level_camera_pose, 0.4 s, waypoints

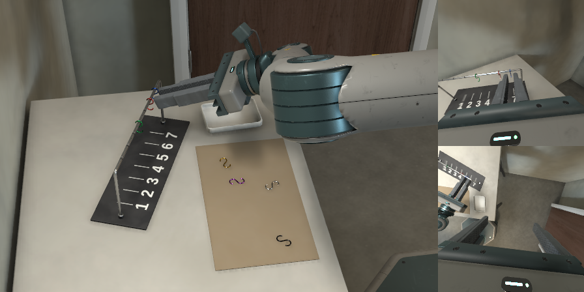R -30 572 1336, 0 100 0, -13 0 99, 128. L -108 831 1062, -89 41 21, 23 -1 97, 15. Camera 927, -1 67 74, 100 1 0
R492643584500600500487500599128 L473708516411541521523499597015

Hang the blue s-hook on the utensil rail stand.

L473708516411541521523499597003
